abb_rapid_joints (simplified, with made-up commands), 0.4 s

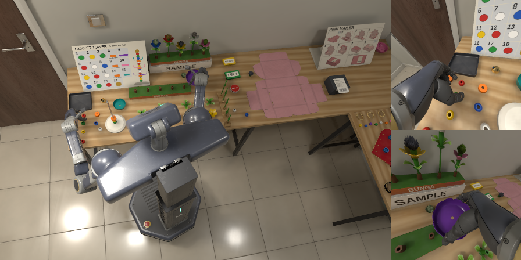R joints 45 20 -11 93 2 -70 37, 498 -478 118, 33 17 -93, 46 -89 1, 96, tips 16 -17 121, 21 107 124, 4 104 125, -13 98 122, -27 97 106. L joints 57 34 -64 81 36 -53 31, 586 241 78, 12 -41 -90, -96 -28 0, 25, tips 15 -19 124, 15 -74 125, 6 -44 74, -10 -40 66, -21 -39 59. Torso joints 591. Base. Camera -352 165 1685, 31 -27 -91, -50 -86 8
T_ROB_R: MoveAbsJ [44.8,19.7,-10.6,93.0,1.7,-69.6,36.5], v10, fine, tool0;
T_ROB_R: g_MoveTo 96.0;
T_ROB_R: Set_thumb [16.2,-16.7,120.5];
T_ROB_R: Set_index [21.1,106.9,123.6];
T_ROB_R: Set_middle [3.7,104.3,125.1];
T_ROB_R: Set_ring [-12.5,98.1,121.6];
T_ROB_R: Set_little [-27.4,96.5,106.3];
T_ROB_L: MoveAbsJ [56.6,34.1,-64.4,81.3,35.7,-52.8,30.9], v10, fine, tool0;
T_ROB_L: g_MoveTo 24.7;
T_ROB_L: Set_thumb [15.1,-19.3,124.4];
T_ROB_L: Set_index [15.5,-74.4,125.1];
T_ROB_L: Set_middle [6.1,-43.5,74.4];
T_ROB_L: Set_ring [-10.0,-40.2,65.8];
T_ROB_L: Set_little [-21.0,-38.8,59.1];
Set_torso [591.1];
Set_base [0.0,0.0,0.0];

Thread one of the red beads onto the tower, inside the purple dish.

T_ROB_R: MoveAbsJ [40.6,17.2,-13.7,105.2,6.8,-79.6,31.5], v300, fine, tool0;
T_ROB_R: g_MoveTo 92.9;
T_ROB_R: Set_thumb [13.2,-7.7,122.5];
T_ROB_R: Set_index [21.2,98.9,126.2];
T_ROB_R: Set_middle [4.0,98.6,125.2];
T_ROB_R: Set_ring [-12.0,96.5,121.8];
T_ROB_L: MoveAbsJ [52.0,33.8,-61.9,76.8,28.1,-49.6,39.8], v80, fine, tool0;
T_ROB_L: Set_thumb [15.0,-19.4,124.4];
T_ROB_L: Set_index [15.4,-73.4,125.3];
T_ROB_L: Set_middle [6.1,-43.6,74.6];
T_ROB_L: Set_ring [-10.1,-40.2,65.7];
T_ROB_L: Set_little [-21.3,-38.9,58.8];
Set_base [0.0,-0.1,0.0];
